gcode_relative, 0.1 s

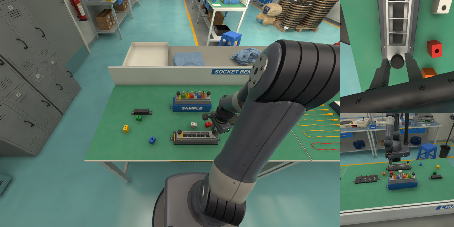R 383 -94 89, 0 0 -100, 95 31 0, 32. Base. Head 0 52. Camera 16 153 713, 62 0 -78, 0 -100 0

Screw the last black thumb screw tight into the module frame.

G91 G1 X0.8 Y0.0 Z0.3
